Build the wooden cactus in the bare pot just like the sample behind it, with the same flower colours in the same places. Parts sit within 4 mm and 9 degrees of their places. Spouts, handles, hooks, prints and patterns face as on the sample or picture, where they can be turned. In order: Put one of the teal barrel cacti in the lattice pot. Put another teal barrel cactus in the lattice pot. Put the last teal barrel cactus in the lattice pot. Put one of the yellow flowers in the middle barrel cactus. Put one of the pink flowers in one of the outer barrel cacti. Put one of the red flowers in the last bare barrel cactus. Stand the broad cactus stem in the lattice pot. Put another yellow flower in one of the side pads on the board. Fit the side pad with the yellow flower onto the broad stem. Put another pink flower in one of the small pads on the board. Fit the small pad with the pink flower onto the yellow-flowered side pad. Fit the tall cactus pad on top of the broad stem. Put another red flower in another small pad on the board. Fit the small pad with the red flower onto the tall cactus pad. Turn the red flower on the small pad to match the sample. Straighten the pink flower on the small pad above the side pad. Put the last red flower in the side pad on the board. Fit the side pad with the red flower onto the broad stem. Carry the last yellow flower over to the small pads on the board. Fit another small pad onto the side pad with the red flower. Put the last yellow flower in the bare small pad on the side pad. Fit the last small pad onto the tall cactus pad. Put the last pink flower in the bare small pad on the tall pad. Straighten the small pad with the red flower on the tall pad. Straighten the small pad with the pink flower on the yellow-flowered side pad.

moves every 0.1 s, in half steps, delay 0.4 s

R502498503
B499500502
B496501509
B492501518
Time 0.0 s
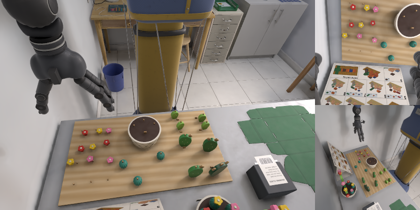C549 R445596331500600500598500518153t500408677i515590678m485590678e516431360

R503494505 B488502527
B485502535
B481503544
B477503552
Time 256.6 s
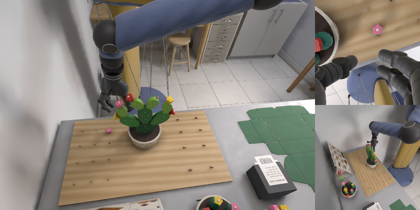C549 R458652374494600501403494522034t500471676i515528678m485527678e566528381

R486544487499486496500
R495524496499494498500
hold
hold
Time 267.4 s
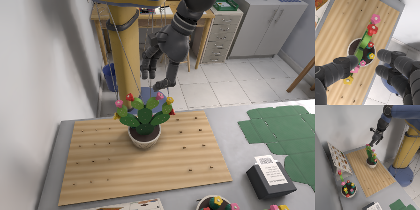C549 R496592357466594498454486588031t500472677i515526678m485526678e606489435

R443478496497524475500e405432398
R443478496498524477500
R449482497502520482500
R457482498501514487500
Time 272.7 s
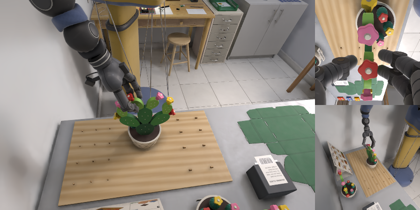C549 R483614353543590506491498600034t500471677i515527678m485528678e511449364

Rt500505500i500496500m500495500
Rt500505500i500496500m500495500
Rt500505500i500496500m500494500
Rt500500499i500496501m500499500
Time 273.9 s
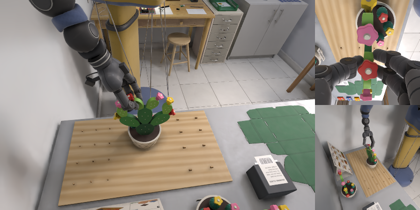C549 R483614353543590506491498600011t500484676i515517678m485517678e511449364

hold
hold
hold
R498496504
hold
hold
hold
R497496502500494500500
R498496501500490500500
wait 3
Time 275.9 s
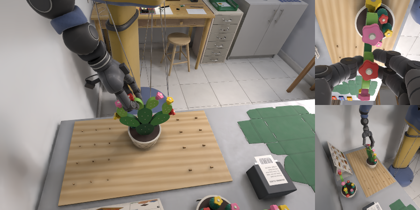C549 R483614353542590510482498598010t500484676i515517678m485516678e512450364

hold
hold
Rt500517492i500486494m500484493
Rt500508497i500493498m500493498
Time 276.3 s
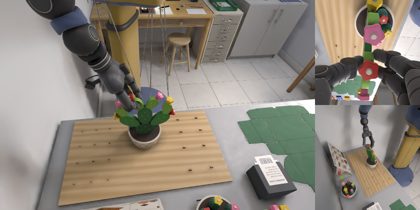C549 R484614352542590511479498598010t500484676i515517678m485516678e513450364

Rt500499500i500501500m500501500
R497494502t500498500i500502500m500502500
Rt500498500i500503500m500503500
Rt500497500i500504500m500503500
R497494502t500490500i500509500m500509500
R494488502t500488500i500510500m500511499
R484474501t500490500
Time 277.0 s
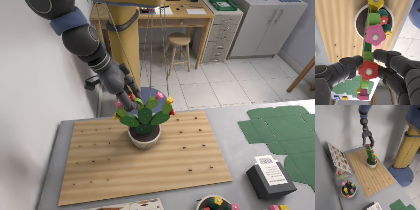C549 R483614352542590512478498597014t500482676i515519678m485518679e513450364

R476460500499500503500
R473444499496502512500
R474432501494504523500
R485426510493504532500
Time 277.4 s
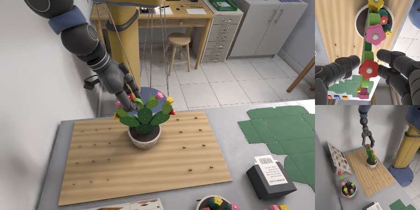C549 R483613352542590512478497597031t500473677i515527678m485526679e513450364

R498426518492504535500e619458580
R506426520491504536500e603438596
R505430521492504535500e578428602
R489444515493504529500e555452576
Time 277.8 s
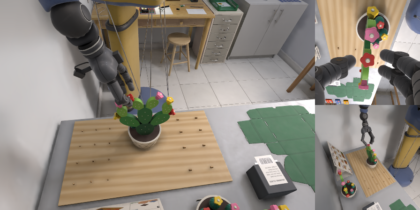C549 R478605351536593510479498598040t500468677i515530678m485531678e522443370

R476462507496504519500
R478482500
R490494500501500504500
hold
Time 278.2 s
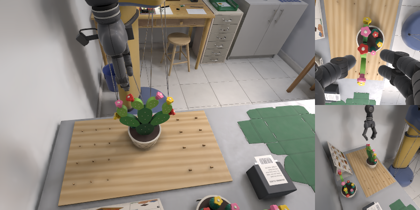C549 R477588355510599502483499599040t500468677i515531678m485531678e543429391

hold
hold
hold
hold
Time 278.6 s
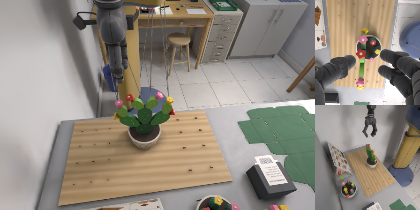C549 R473583355501600501485499599040t500468677i515531678m485531678e548427396

hold
hold
R498498504
hold
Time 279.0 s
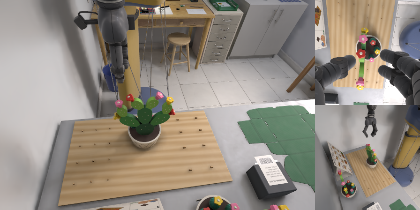C549 R474583355501600501484499599040t500468677i515531678m485531678e549427397

hold
R493498500501500497500t500502500i500499500m500499500
R486506497501500494500t500507498i500495499m500495499
R477536492501502487500t500502500i500498500m500499500
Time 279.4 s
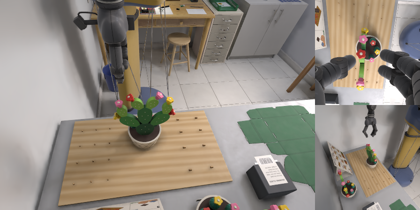C549 R473583355501600501484499599040t500468677i515531678m485531678e549427397

R471570486503502483500t500507498i500494499m500494499
R469586483502502482500t500499501i500500501m500499501
R475582485500502483500t500503500i500497500m500498500
R489562495501502487500t500497502i500502501m500501501e430540441
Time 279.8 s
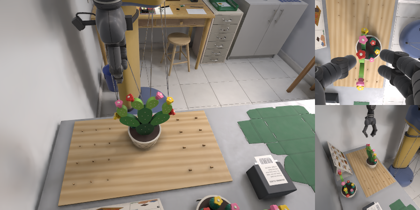C549 R473583355502600501485499599039t500469676i515530678m485530678e546427395

R499540503t500497501i500501500e459528465
R505518507499500498500
R502504506t500499500
hold
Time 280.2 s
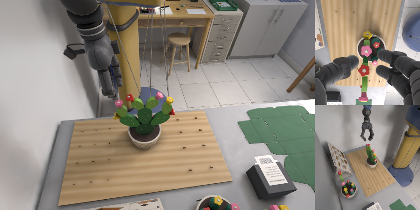C549 R468601351515599503486499599031t500474676i515526678m485527678e528436377

hold
hold
hold
R498496501
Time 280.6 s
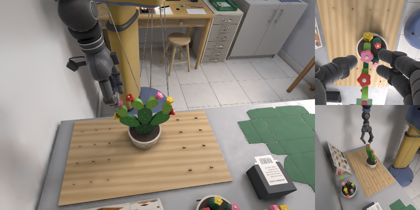C549 R468607351518598503486499599034t500471677i515527678m485527678e523439373

R498496501
R498498501
hold
hold
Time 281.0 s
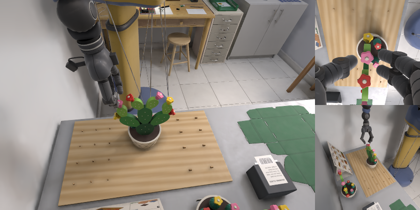C549 R468607351518598503486499599034t500471677i515527678m485527678e523440373

hold
R502514503
R506534505499498498500
R508554504
R509564503
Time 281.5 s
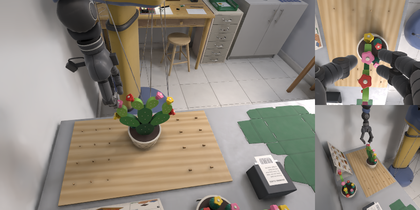C549 R468607351517598503486499599034t500471677i515527678m485527678e523440373

R508552504
R506532505500500500500
R503512505
hold
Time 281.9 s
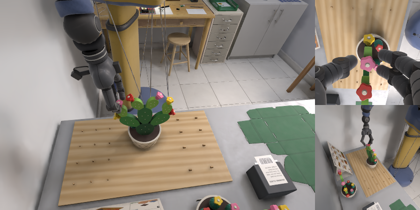C549 R469614351518598503485499599034t500471677i515527678m485527678e521444370

hold
hold
Rt500505500i500496500m500495500
Rt500506500i500495500
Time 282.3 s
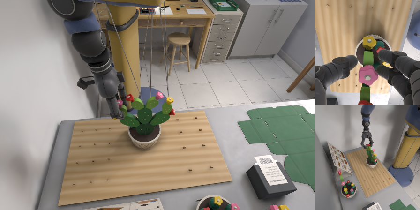C549 R471622351518598503485499599034t500471677i515527678m485527678e520450366

Rt500506500i500495500m500494500
Rt500506500i500495500m500494500
Rt500506500i500495500m500494500
Rt500506500i500495500m500494500
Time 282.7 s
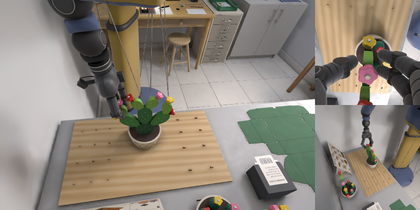C549 R471622351518598503485499599030t500474677i515526678m485525678e520450366

Rt500506500i500495500m500494500
Rt500501500i500495500m500499500
Rt500505498i500497499m500496498
Rt500513494i500492496m500489495
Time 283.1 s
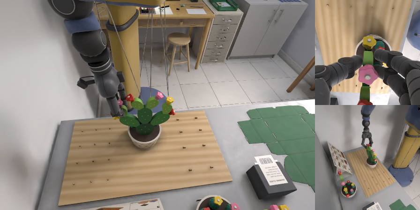C549 R471622351518598503485499599016t500481677i515520678m485518678e520450366

Rt500521490i500486494m500484493
Rt500522490i500485494m500482493
Ri500485494m500483493
hold
hold
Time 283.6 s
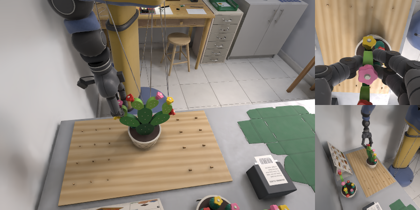C549 R471622351518598503485499599011t500483677i515517678m485517678e520450366

hold
hold
R498494504
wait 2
R498496501500492500500
R500496500500486500500
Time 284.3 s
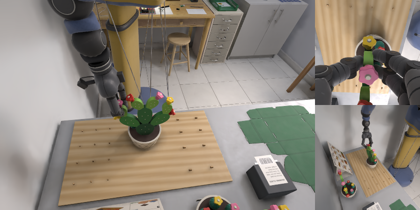C549 R471622351518598503485499599010t500484676i515517678m485516678e520450366

R500496500500490500500
hold
R499496503
hold
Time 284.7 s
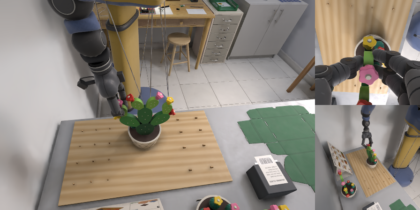C549 R471622351518598504482499598010t500484676i515517678m485516678e520450366

hold
R497496502500496500500
R497496502500492500500
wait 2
R495498506
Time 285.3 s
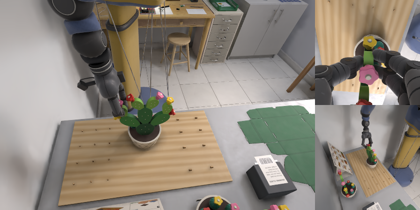C549 R471622351518598505479499598010t500484676i515517678m485516678e521450367

R493498505
R495498503
hold
hold
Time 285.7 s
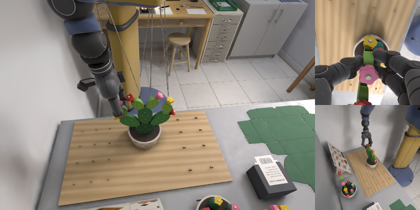C549 R471622351518598505476499597010t500484676i515517678m485516678e521451366

hold
R498496501500502500500
hold
hold
hold
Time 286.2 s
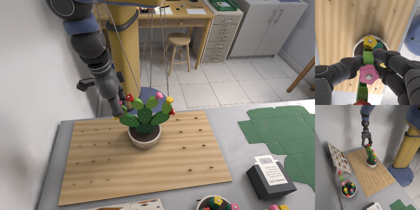C549 R471623351518598505476499597010t500484676i515517678m485516678e521451366

R499496503
R501496504
hold
R499496503
hold
Ri500484493
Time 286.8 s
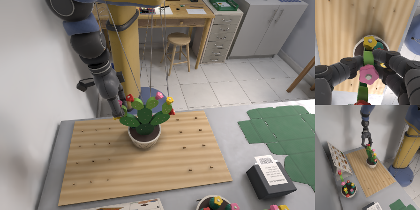C549 R471623351518598505477499597010t500484676i515517678m485516678e521451366

Rt500515493i500488495m500487495
Rt500505498i500496499m500495499
R498494504t500499500i500501500m500501500
Rt500498500i500502500m500502500
Rt500497500i500503500m500503500
Rt500497500i500504500m500504500
R497494502t500488500i500511500m500511500
R497492502t500488500m500511500
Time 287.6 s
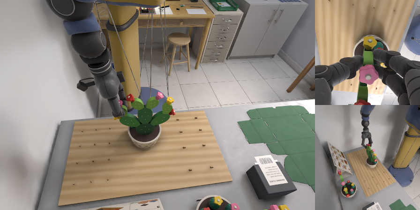C549 R471622351518598505477499597012t500483677i515517678m485517678e521451366

R497488502
R495474503e493488505
R492456503
R492428503499502506500i500501500
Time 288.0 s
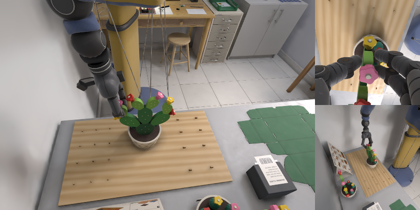C549 R471622351518598505477499597020t500479677i515521678m485521679e521450366

R496406505498504511500
R516398516497506514500
R530402523496508515500
R536408524496508515500e582446587
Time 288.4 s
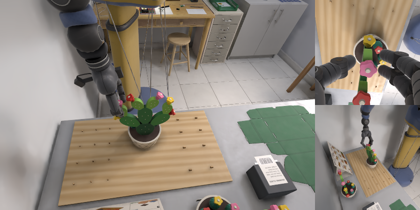C549 R470617351518598505477499597040t500468677i515530678m485531679e522447369

R531416520497506514500
R509438513498504508500
R486460505499502506500
R480482499
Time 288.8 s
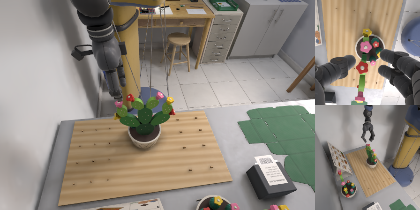C549 R471600352510599503480499598040t500468677i515531678m485531679e538434384

hold
hold
hold
hold
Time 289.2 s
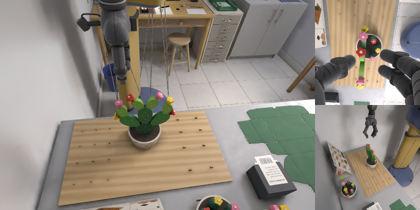C549 R475584356501600500485500599041t500468677i515531678m485531679e547426397

hold
hold
R498498504
R498498504
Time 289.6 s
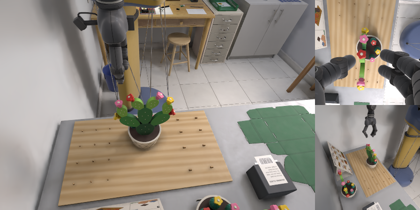C549 R474583355501600500484500599041t500468677i515531678m485531679e548426397

hold
hold
hold
hold
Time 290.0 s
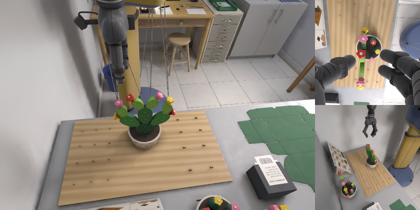C549 R474583355501600500484500599041t500468677i515531678m485531679e548426397

hold
hold
hold
hold
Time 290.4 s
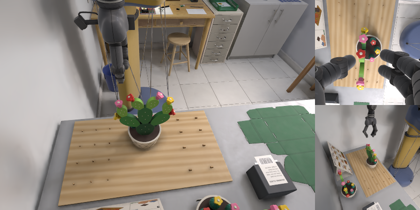C549 R474583355501600500484500599041t500468677i515531678m485531679e548426397

hold
hold
hold
hold
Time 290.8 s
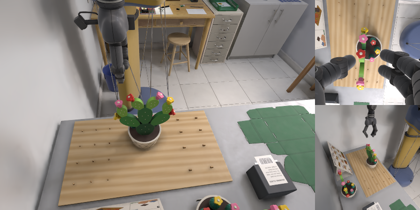C549 R474583355501600500484500599041t500468677i515531678m485531679e548426397

done
